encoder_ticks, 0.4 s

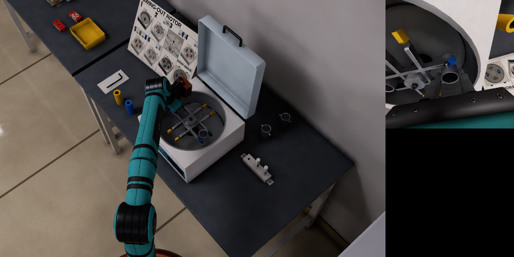R joints -81 10 91 -16 65 51, 235 729 144, 28 20 -94, -56 83 0, 39. Base. Camera 286 -316 1709, 0 51 -86, 99 -9 -5
1129,2158,3089,1868,2791,2632,39,0,0,2048

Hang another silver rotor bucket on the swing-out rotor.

1128,2158,3098,1867,2781,2636,29,0,0,2048
